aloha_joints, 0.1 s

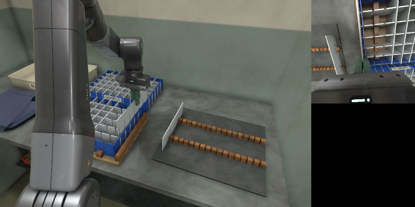R joints -17 37 85 0 58 18, 558 81 158, 0 0 -100, 2 100 0, 2. Torso joints 485. Base. Camera -76 -238 630, 78 29 -56, 35 -94 0
[-0.291, 0.653, 1.482, -0.003, 1.007, 0.308, 0.02, 0.485, 0.000, 0.000, 0.000]

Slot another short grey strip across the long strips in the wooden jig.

[-0.387, 0.641, 1.516, 0.002, 0.982, 0.394, 0.00, 0.485, 0.000, 0.000, 0.000]
